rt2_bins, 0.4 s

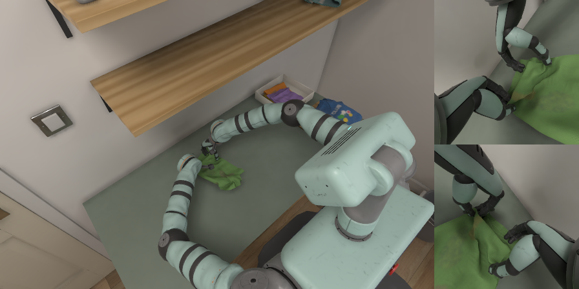R 637 -38 801, -21 0 -98, 95 21 -21, 55, tips 13 5 104, 18 73 105, 3 73 105. L 635 56 796, 1 -6 -100, -93 36 -3, 0, tips 14 -35 103, 17 -47 105, 3 -46 104. Base. Camera 61 306 1720, 52 -34 -78, -62 -78 -7

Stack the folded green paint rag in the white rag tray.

0 129 128 127 130 118 128 92 129 132 128 128 126 128 128 127 128 128 128 128 128 128 128 255 128 128 128 128 128 128 128 128 128 128 128 128
